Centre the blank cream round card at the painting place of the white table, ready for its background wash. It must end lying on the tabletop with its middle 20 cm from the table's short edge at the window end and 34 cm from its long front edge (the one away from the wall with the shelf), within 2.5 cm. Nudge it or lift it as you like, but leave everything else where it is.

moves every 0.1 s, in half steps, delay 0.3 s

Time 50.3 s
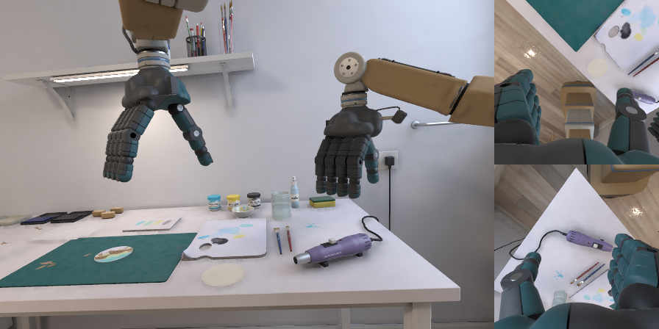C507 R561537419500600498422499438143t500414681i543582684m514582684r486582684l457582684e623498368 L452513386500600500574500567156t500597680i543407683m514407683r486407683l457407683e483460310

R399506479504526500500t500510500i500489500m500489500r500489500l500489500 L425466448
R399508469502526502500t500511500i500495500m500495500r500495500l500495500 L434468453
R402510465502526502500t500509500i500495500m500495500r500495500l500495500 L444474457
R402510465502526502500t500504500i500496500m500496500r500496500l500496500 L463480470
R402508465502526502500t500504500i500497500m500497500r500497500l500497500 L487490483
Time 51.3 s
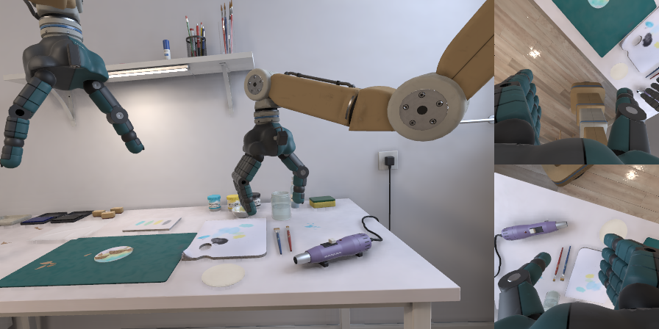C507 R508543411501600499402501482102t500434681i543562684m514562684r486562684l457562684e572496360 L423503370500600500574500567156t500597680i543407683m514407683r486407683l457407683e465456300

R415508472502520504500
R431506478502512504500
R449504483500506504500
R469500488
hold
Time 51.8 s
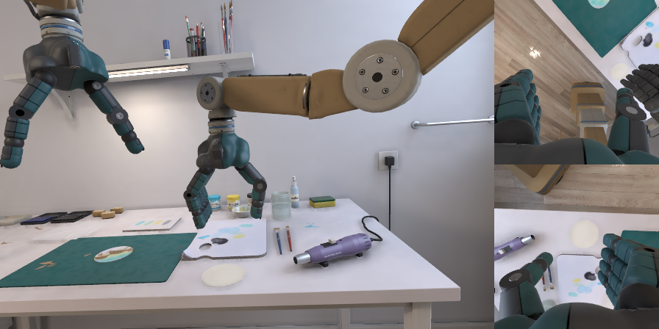C507 R482547403501600500400501504098t500437681i543560684m514560684r486560684l457560684e553484357 L423503370500600500574500567156t500597680i543407683m514407683r486407683l457407683e465456300

hold
hold
hold
R504500498 L504500496
R504512496e487494509 L504514496e500496508
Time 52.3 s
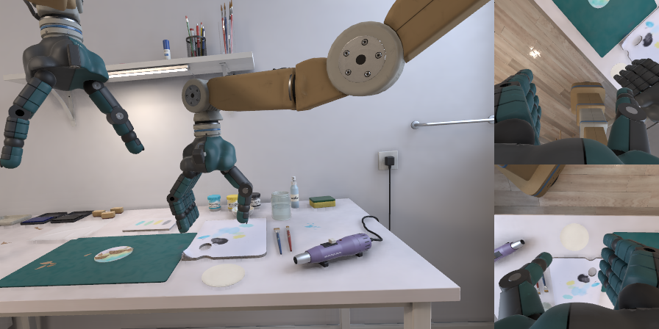C507 R476548402500600500400500505099t500436681i543561684m514561684r486561684l457561684e547478357 L423503370500600500574500567156t500597680i543407683m514407683r486407683l457407683e465456300

R504528496e489514509 L504530496e500514508
R506544496e490526507 L504546496e500528508
R504550498e487524509 L504550496e500530508
R506544496e490524507 L506546496e500528508
R506536496e490524507 L506536496e500524508
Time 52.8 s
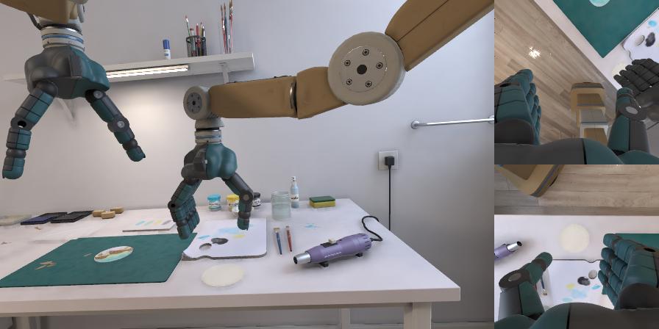C507 R476553402500600500400500505099t500436681i543561684m514561684r486561684l457561684e547482357 L423508370500600500574500567156t500597680i543407683m514407683r486407683l457407683e465459300

R504534496e490524507 L504534496e498522508
R506536496e489524509 L504536494e498524508
R504536496e489522509 L504536496e498522508
R504534496e489522509 L504534496e498522508
R504526496e489524509 L504528496e495520510
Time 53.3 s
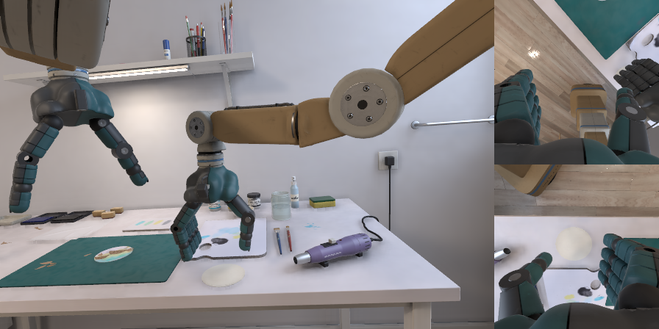C507 R476566402500600500400500505099t500436681i543561684m514561684r486561684l457561684e547493357 L423521370500600500574500567156t500597680i543407683m514407683r486407683l457407683e465472300

Re491516510 L504512496e495510510
hold
R504494498
hold
hold
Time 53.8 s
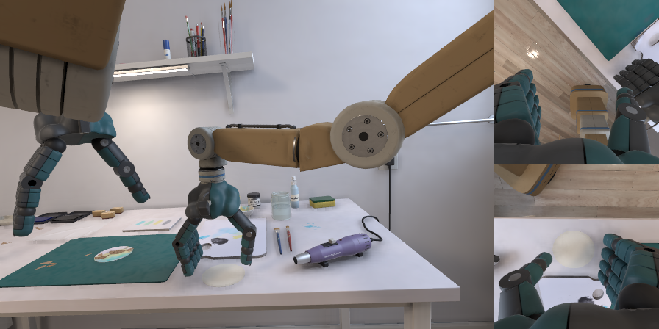C507 R476573402500600500400500505099t500436681i543561684m514561684r486561684l457561684e547505357 L423528370500600500574500567156t500597680i543407683m514407683r486407683l457407683e465482300

R510512499t500500499i500499500m500499500r500499500l500499500
R516524499500500498500t500501500
R516530499t500505500i500498500m500498500r500498500l500498500
R508522498i500495500m500495500r500495500l500495500
R506518496t500505500i500495500m500495500r500495500l500495500
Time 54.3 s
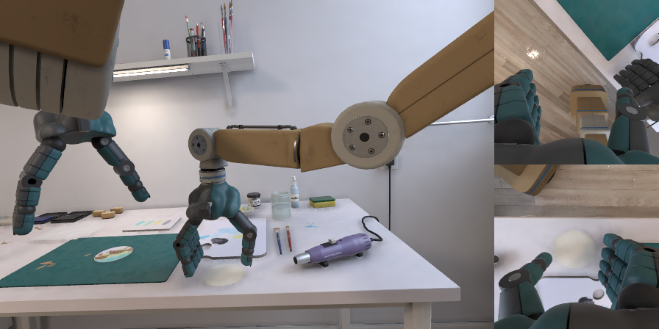C507 R477575402500600500400500505099t500436680i543561684m514561684r486561684l457561684e548505357 L423528370500600500574500567156t500597680i543407683m514407683r486407683l457407683e465482301

R504512496t500505500i500495500m500495500r500495500l500495500
Rt500503500i500499500m500499500r500499500l500499500
Rt500508500i500498500m500498500r500498500l500498500
Rt500512500i500496500m500496500r500496500l500496500
Rt500513500i500495500m500495500r500495500l500495500
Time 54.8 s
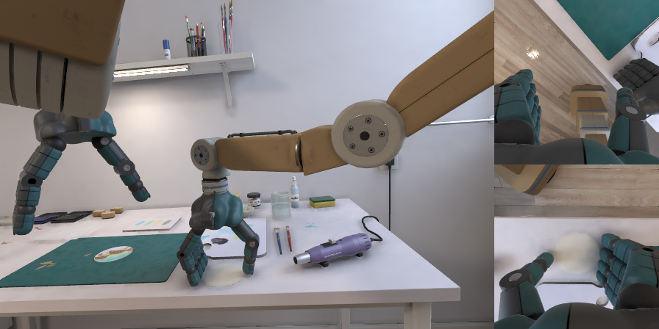C507 R478579402501600500400501505092t500439680i543556683m514556683r486556683l457556683e548505357 L423528370500600500574500567156t500597680i543407683m514407683r486407683l457407683e465482301

Rt500512500i500494500m500494500r500494500l500494500
R508510494t500512499i500494500m500494500r500494500l500494500
Rt500511499i500494500m500494500r500494500l500494500
Rt500511499i500493500m500493500r500493500l500493500
Rt500510500i500493500m500493500r500493500l500493500
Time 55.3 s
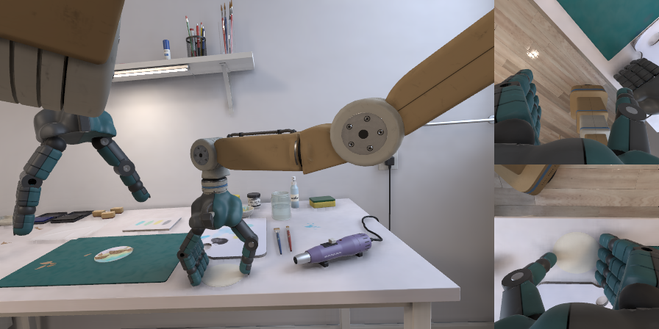C507 R478579403501600500400501505081t500446680i543553683m514553683r486553683l457553683e547504358 L423528370500600500574500567156t500597680i543407683m514407683r486407683l457407683e465482301

Rt500509500i500493500m500493500r500493500l500493500
hold
R506506494
R506498494
R508486494
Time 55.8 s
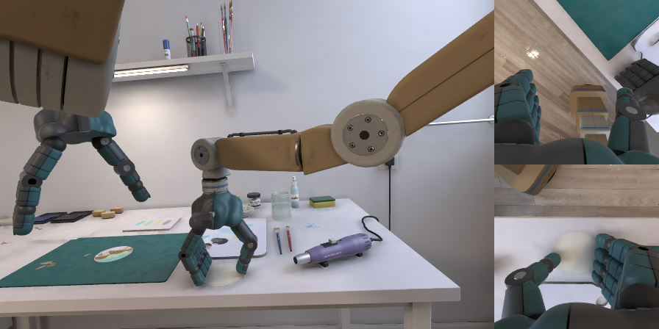C507 R478579403500600500400500505066t500454680i543546683m514546683r486546683l457546683e547504357 L423528370500600500574500567156t500597680i543407683m514407683r486407683l457407683e465482301

R506472494
R504460494
R504458494
R504470496
R504484498
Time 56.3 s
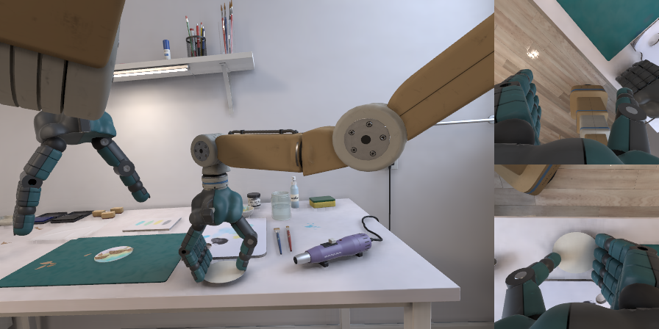C507 R478576402500600500400500505066t500454680i543545684m514545684r486545684l457545684e548506357 L423528370500600499574500567156t500597680i543407683m514407683r486407683l457407683e465482301

hold
hold
hold
R521480513
R542466530
R566466549
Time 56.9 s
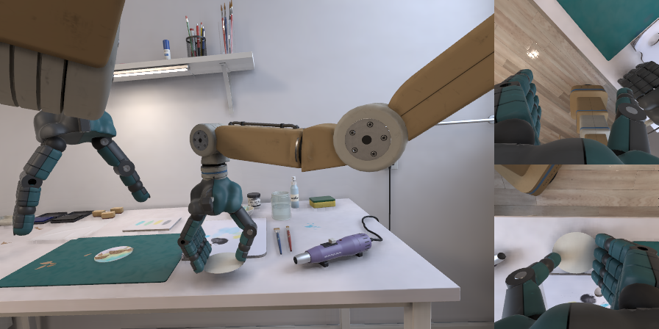C507 R478571402501600500400501505066t500454680i543545684m514545684r486545684l457545684e549506357 L423528370500600499574500567156t500597680i543407683m514407683r486407683l457407683e465482301

R581476562502500500500
R589486569
R588494571
R590496573500500500500
R590496573502500500500
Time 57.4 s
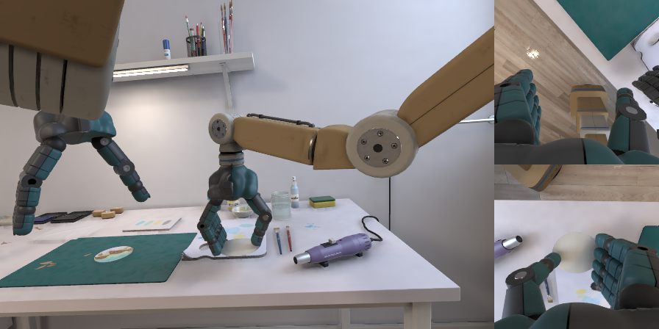C507 R490565412500600501400500505066t500454680i543545684m514545684r486545684l457545684e557510362 L423528370500600500574500567156t500597680i543407683m514407683r486407683l457407683e465482301

R588496571
R587498569502500500500
R587496569
R588496571
R588496571504502500500
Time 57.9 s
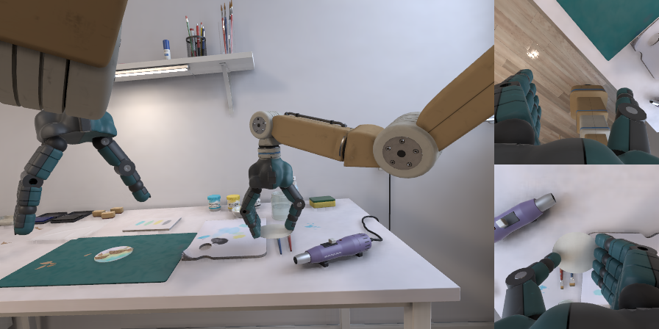C507 R513565432499600502400499505066t500454680i543545684m514545684r486545684l457545684e574512373 L423528370500600499574500567156t500597680i543407683m514407683r486407683l457407683e465482301

R587498569
R585502566
R579510564
R564526549502500500500
R546540532
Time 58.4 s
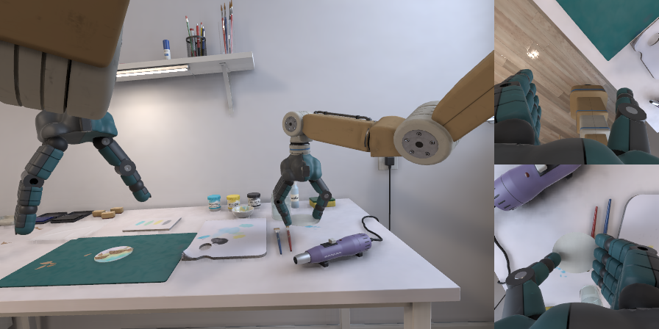C507 R537566451499600503400499506066t500454680i543545684m514545684r486545684l457545684e589507383 L423528370500600499574500567156t500597680i543407683m514407683r486407683l457407683e465482301

R527544515
R512536505
R500528496
R498520492
R500508492
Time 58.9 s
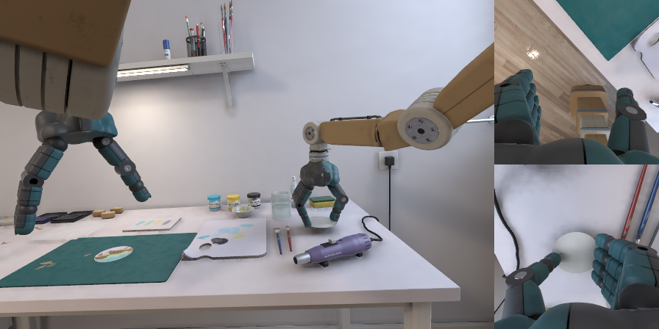C507 R552574464499600503400498506066t500454680i543545684m514545684r486545684l457545684e593501389 L423528370500600499574500567156t500597680i543407683m514407683r486407683l457407683e464482300

R502502492
hold
hold
Rt500505499i500498499m500498499r500498499l500498499
Rt500499500i500501500m500501500r500501500l500501500
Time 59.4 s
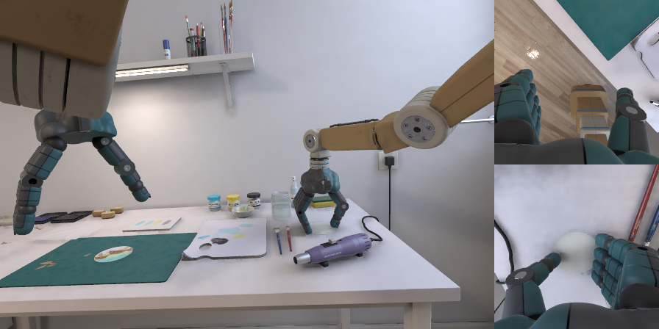C507 R552579465499600503400499506066t500454680i543545684m514546684r486545684l457545684e591500389 L423528370500600499574500567156t500597680i543407683m514407683r486407683l457407683e464482300

Rt500494500i500504500m500504500r500504500l500504500
Rt500492500i500505500m500505500r500505500l500505500
Rt500490500i500505500m500505500
Rt500490501i500504500
Rt500491501i500503500
Rt500492501i500503500m500501500
R504490492500500502500t500489500i500505500m500504500r500504500l500504500
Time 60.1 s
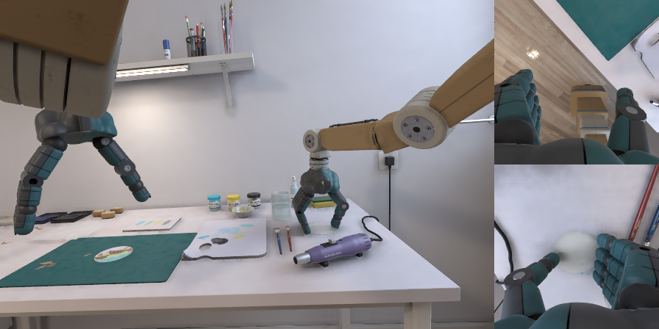C507 R552579465499600503400499505073t500451680i543549683m514549683r486549683l457549683e590500389 L423528370500600499574500567156t500597680i543407683m514407683r486407683l457407683e465482301

R505470490t500483500i500511500m500509500r500509500l500509500
R505444486502502504500t500482499i500515500m500514500r500514500l500514500 L502496494
R505428478t500486500i500516500m500516500r500516500l500516500
R509424472t500492500
R510422468498500500500
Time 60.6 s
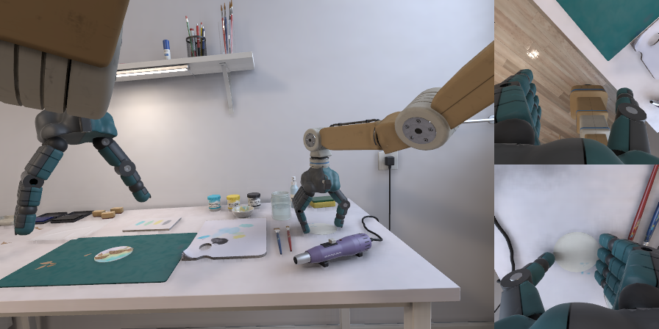C507 R552577464499600503400499505090t500440680i543554683m514554683r486554683l457554683e592501388 L423528371500600499574500567156t500597680i543407683m514407683r486407683l457407683e465482301

R512430465
R514440467498498498500
R511458473
R507476486498500498500
hold
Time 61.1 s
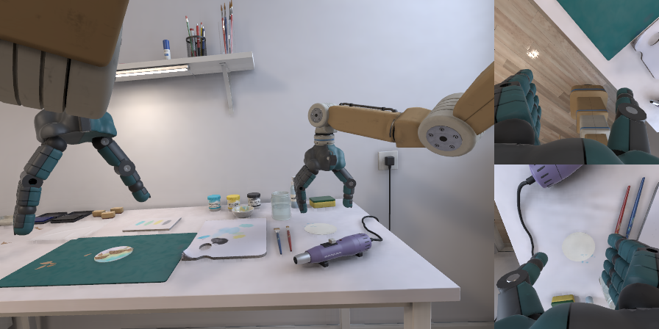C507 R554559458497600505400497506117t500427680i543570683m514570683r486570683l457570683e604505387 L423528370500600499574500567156t500597680i543407683m514407683r486407683l457407683e464482300

hold
R498496496
hold
hold
R500492494
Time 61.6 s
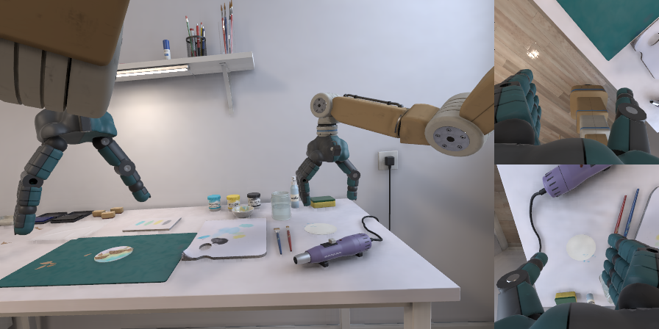C507 R556554455499600504400498505118t500427681i543570683m514570683r486570683l457570683e606505387 L423528370500600499574500567156t500597680i543407683m514407683r486407683l457407683e464482301

R500490494
R500492494
hold
hold
hold
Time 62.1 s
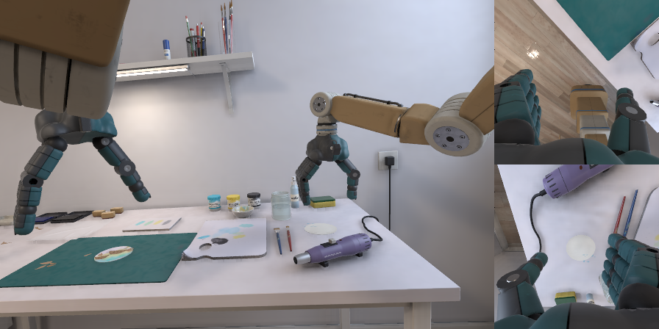C507 R556553455499600504400498505118t500427681i543570683m514570683r486570683l457570683e606505387 L423528370500600499574500567156t500597680i543407683m514407683r486407683l457407683e464482300

hold
hold
hold
hold
hold
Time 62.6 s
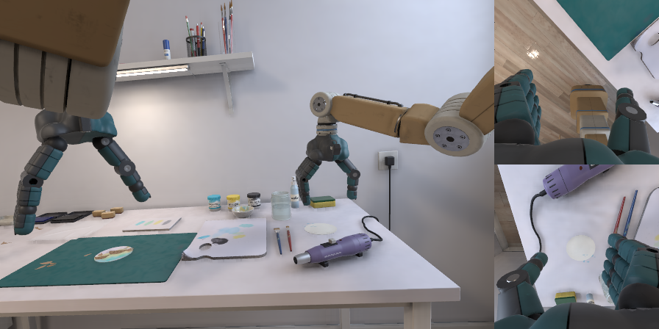C507 R555553454499600504400498505118t500427681i543570683m514570683r486570683l457570683e606505387 L423528370500600499574500567156t500597680i543407683m514407683r486407683l457407683e464482300

hold
hold
hold
hold
hold
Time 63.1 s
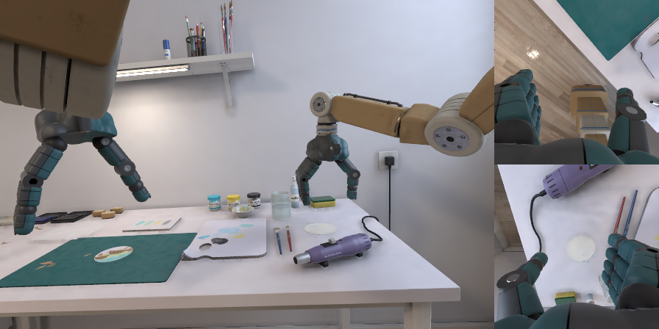C507 R555553454499600503400498505118t500427681i543570683m514570683r486570683l457570683e606505387 L423528370500600499574500567156t500597680i543407683m514407683r486407683l457407683e464482300

done
